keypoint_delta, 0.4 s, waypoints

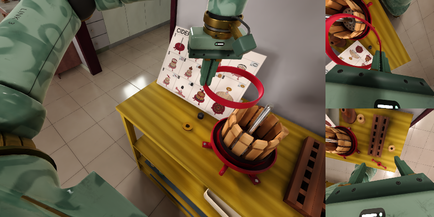R 472 198 40, 7 97 25, 95 1 -30, 80. L 111 248 315, -1 100 0, -100 -1 4, 4. Base. Camera 1330, 0 75 66, 100 0 0

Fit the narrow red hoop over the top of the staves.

R500500500500500500500500500 L573498461507501501497500495 B500500500
